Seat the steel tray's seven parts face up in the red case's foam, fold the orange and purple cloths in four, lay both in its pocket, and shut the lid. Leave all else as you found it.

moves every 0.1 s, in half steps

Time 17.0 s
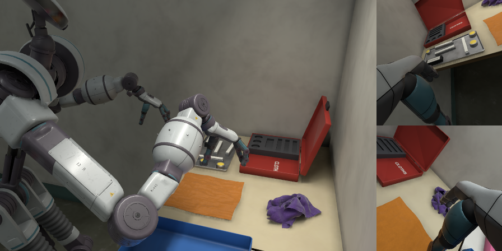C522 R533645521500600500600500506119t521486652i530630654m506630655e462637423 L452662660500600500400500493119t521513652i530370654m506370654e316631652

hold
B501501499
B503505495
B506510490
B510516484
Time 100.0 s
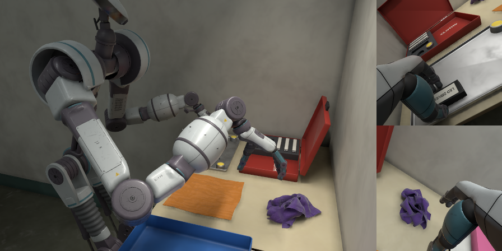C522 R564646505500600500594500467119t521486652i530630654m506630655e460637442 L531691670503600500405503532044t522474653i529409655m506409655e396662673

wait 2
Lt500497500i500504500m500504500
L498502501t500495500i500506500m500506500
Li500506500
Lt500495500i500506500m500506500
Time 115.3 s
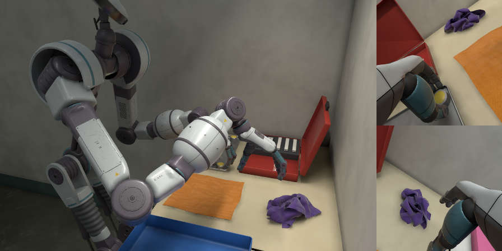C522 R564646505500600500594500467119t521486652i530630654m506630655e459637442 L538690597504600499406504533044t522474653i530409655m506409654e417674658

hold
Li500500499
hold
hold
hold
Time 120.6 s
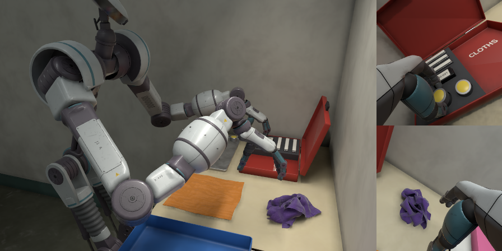C522 R564646505500600500594500467119t521486652i530630654m506630655e460637442 L593682657504600499406504532033t521468653i530413654m506415654e459658680

hold
L499502498
L499504496
L499506496
L499506498
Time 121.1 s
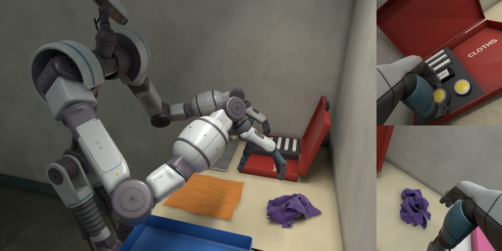C522 R564646505500600500594500467119t521486652i530630654m506630655e460637442 L593683657504600499406504533033t521468653i530413654m506415654e459659680

L500508500
L500510500
L500512500
L500514500
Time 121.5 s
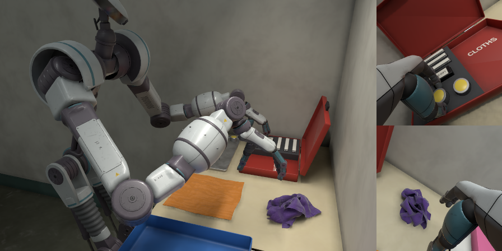C522 R564646505500600500594500467119t521486652i530630654m506630655e460637442 L593685657504600499406504533033t521468653i530413654m506415654e459659679

L500514500
L500514500
L500500500
hold
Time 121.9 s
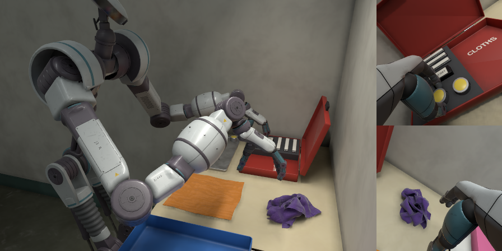C522 R564647505500600500594500467119t521486652i530630654m506630655e460637442 L593685657504600499406504533033t521468653i530413654m506415654e459659679

L502500499
hold
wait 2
L502500499t501491498i500506499m500503499
Lt500499500i500500501m500500501
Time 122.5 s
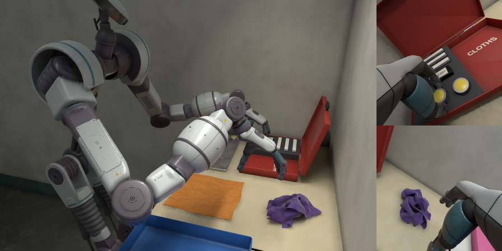C522 R564646505500600500594500467119t521486652i530630654m506630655e460637442 L593685657504600499406504533034t521469653i530413654m506415654e459659679

L504498499t500501500i500499500m500499500
hold
Lt500500499i500499499m500499499
L502500499t500500499i500498500m500498500
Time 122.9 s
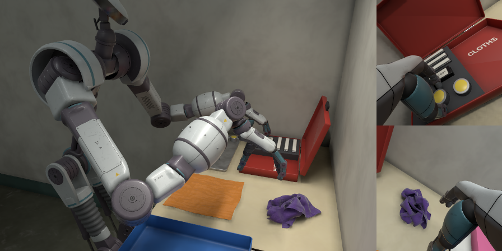C522 R564646505500600500594500467119t521486652i530630654m506630655e460637442 L594685657504600499406504532038t521471653i530412654m506414654e459659679

Lt500501500i500497500m500497500
Li500499500m500498500
Li500501500
Li500502500
hold
L500496500
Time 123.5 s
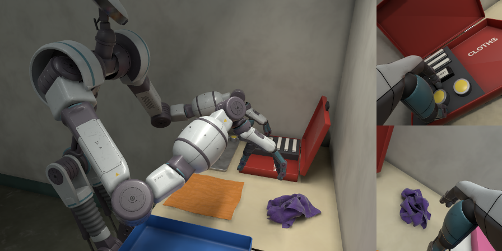C522 R564646505500600500594500467119t521486652i530630654m506630655e460637442 L594684657504600499406504533040t521473653i530412654m506411654e459659679

L500490500
L500482500
L498476501
L490476503501500502500
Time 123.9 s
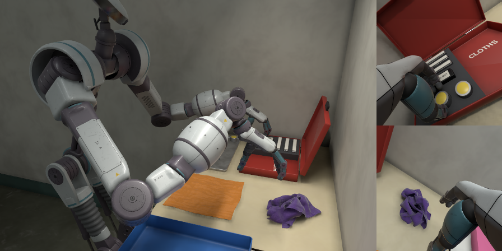C522 R564646505500600500594500467119t521486652i530630654m506630655e460637442 L594681657504600499406504533040t521472653i530412654m506411654e460658680

L480482508502500506500t501501500i500499500m500499500
L472492511502500508500
L469498514
L472504511t500501500
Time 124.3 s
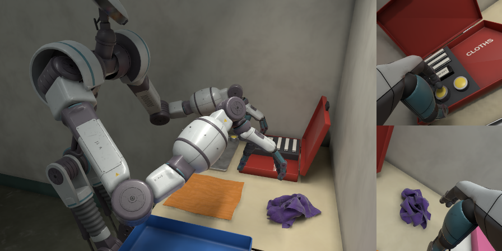C522 R564646505500600500594500467119t521486652i530630654m506630655e460637442 L588679659501600500405501532042t521473653i530411654m506411654e458657683

L481506508
L490504503
L496502501
hold
hold
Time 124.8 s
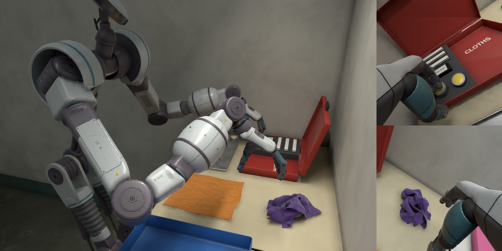C522 R564646505500600500594500467119t521486652i530630654m506630655e460637442 L586680660500600500405500533042t521474653i530411654m506410654e455657684

hold
L500504500
L500508500
L500510500
L500510500
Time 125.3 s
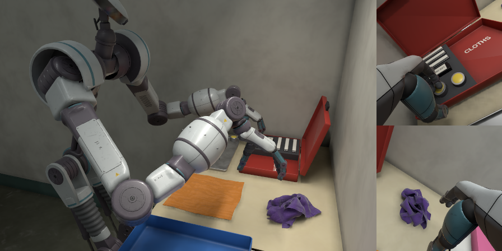C522 R564646505500600500594500467119t521486652i530630654m506630655e460637442 L586681660501600500405501533042t521474653i530411654m506411654e454657683

L500512500i500499501m500499501
L500514500501500502500
L501514502i500498501
L501516502
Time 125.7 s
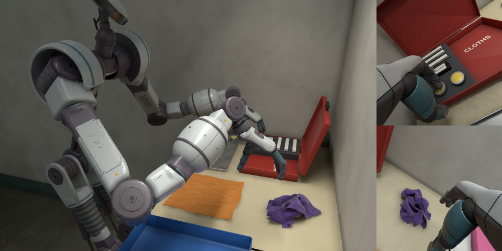C522 R564646505500600500594500467119t521486652i530630654m506630655e460637442 L586682660501600500405501533042t521474653i530411655m506410655e454658683

L500520500i500498500
L500522500
L498526501
L498530501i500497501
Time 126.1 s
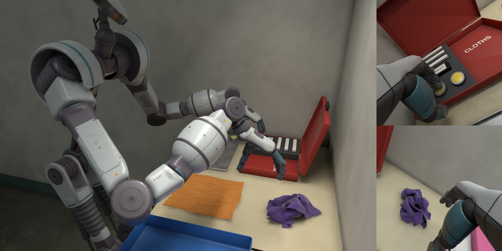C522 R564646505500600500594500467119t521486652i530630654m506630655e459637442 L586682660502600499405502533042t521474653i530412654m506411654e454658683

hold
L501502502501500504500i500496501
R505502503
Li501496501
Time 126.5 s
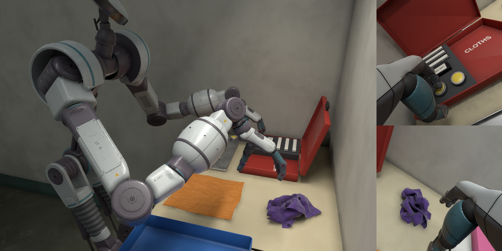C522 R564647505500600500594500467119t521486652i530630654m506630655e460637442 L586682660502600499405502533043t521474653i530410654m506410654e453658683

Li501498501
hold
hold
L497496499501500504500t500502500i500497500m500498500
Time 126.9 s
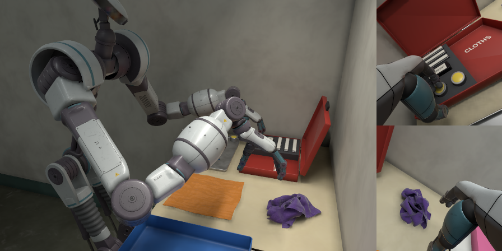C522 R564646505500600500594500467119t521486652i530630654m506630655e460637442 L586682660501600499405501532044t521474653i530409655m506410655e454658683

L498488501
L495478504
L488474508500498500500i499501499
L469482520500490500500
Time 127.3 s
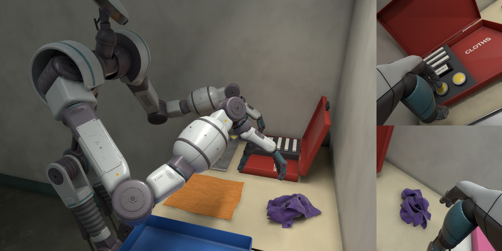C522 R564646505500600500594500467119t521486652i530630654m506630655e460637442 L585678661500600500405500531047t521475653i530407655m506408655e454656685

L452496536500482500500
L440502548499474498500
L434504552501470497500
L434512550501470497500e422524478
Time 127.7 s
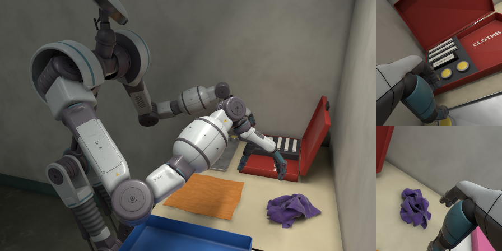C522 R564646505500600500594500467119t521486652i530630654m506630655e460637442 L572678671502600500401502514047t521475653i529408654m506408655e441659685

L438522544501474497500
L455532531500482500500
L472536519503490501500
L488532510
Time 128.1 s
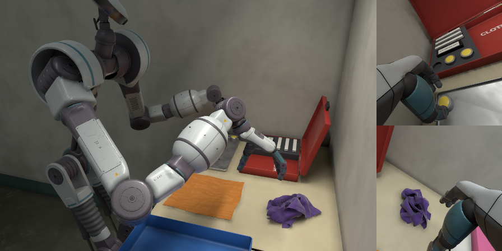C522 R564646505500600500594500467119t521486652i530630654m506630655e459637442 L564684676503600501400503502047t521475653i529408654m506408655e429663680

L495526504
L498512501500500500500
hold
L500500500
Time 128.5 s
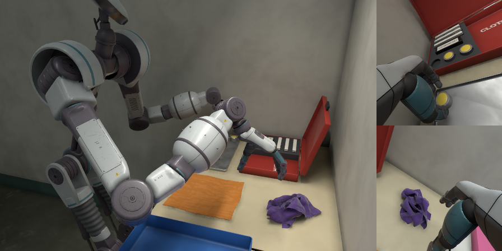C522 R564646505500600500594500467119t521486652i530630654m506630655e460637442 L564686677503600501400503502047t521475653i529408654m506408655e428663679

hold
hold
L502504499t500499500m500501499
L502510499t500496499i500502500m500502499
L502516499499500498500t500499500i501500500m500501500
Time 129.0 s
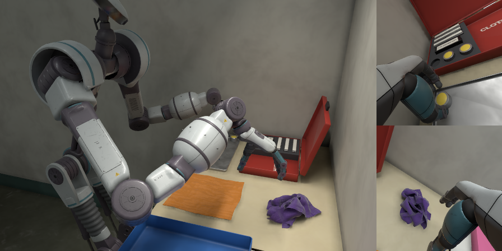C522 R564647505500600500594500467119t521486652i530630654m506630655e460637442 L564688677503600501400503502044t521474653i529409654m506409654e428664679

L501520502t500499500
L501518502497500499500t500502500i500500501
L501514502t500501500i500501500
hold
